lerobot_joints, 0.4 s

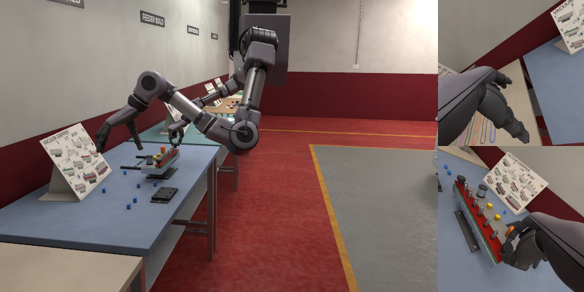R joints -29 59 97 80 -26 -27, 358 -506 131, 6 9 -99, 95 29 9, 10, tips 15 29 124, 22 63 125, 5 45 62, -12 43 55, -28 40 51. L joints 10 30 120 26 -90 14, 498 375 335, 0 0 -100, -100 0 0, 96, tips 15 12 123, 26 -105 124, 5 -106 125, -16 -106 122, -40 -102 103. Torso joints 689. Base. Camera 293 1498 615, -9 -97 -24, -100 9 1
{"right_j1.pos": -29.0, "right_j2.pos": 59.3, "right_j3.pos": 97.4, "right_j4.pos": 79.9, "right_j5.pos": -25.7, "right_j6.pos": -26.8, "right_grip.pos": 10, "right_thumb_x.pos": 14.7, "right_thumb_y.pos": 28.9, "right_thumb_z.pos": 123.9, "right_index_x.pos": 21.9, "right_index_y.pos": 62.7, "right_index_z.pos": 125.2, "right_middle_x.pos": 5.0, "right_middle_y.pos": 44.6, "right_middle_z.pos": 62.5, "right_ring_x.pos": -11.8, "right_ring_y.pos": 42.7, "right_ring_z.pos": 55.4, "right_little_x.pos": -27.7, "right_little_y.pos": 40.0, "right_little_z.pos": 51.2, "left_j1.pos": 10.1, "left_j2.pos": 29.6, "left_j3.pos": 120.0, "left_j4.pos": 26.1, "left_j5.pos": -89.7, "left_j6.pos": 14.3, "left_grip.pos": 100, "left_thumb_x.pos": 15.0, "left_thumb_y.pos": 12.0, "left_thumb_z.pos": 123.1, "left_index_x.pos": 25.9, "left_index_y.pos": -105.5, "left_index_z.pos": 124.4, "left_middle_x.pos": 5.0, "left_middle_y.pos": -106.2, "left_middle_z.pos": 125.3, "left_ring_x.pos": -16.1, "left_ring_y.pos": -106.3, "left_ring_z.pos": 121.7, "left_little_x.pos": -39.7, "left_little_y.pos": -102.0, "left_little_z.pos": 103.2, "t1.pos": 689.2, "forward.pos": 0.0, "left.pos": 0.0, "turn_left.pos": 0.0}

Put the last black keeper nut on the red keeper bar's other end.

{"right_j1.pos": -27.5, "right_j2.pos": 57.5, "right_j3.pos": 96.1, "right_j4.pos": 79.8, "right_j5.pos": -27.0, "right_j6.pos": -28.5, "right_grip.pos": 0, "right_thumb_x.pos": 17.8, "right_thumb_y.pos": 45.5, "right_thumb_z.pos": 118.7, "right_index_x.pos": 20.9, "right_index_y.pos": 47.4, "right_index_z.pos": 119.5, "right_middle_x.pos": 5.0, "right_middle_y.pos": 44.2, "right_middle_z.pos": 62.7, "right_ring_x.pos": -11.5, "right_ring_y.pos": 41.9, "right_ring_z.pos": 56.0, "right_little_x.pos": -27.4, "right_little_y.pos": 39.6, "right_little_z.pos": 51.6, "left_j1.pos": 10.1, "left_j2.pos": 29.6, "left_j3.pos": 119.9, "left_j4.pos": 26.1, "left_j5.pos": -89.7, "left_j6.pos": 14.3, "left_grip.pos": 100, "left_thumb_x.pos": 15.0, "left_thumb_y.pos": 11.9, "left_thumb_z.pos": 123.1, "left_index_x.pos": 25.9, "left_index_y.pos": -105.4, "left_index_z.pos": 124.4, "left_middle_x.pos": 5.0, "left_middle_y.pos": -106.2, "left_middle_z.pos": 125.3, "left_ring_x.pos": -16.1, "left_ring_y.pos": -106.3, "left_ring_z.pos": 121.7, "left_little_x.pos": -39.7, "left_little_y.pos": -102.0, "left_little_z.pos": 103.2, "t1.pos": 689.2, "forward.pos": 0.0, "left.pos": 0.0, "turn_left.pos": 0.0}
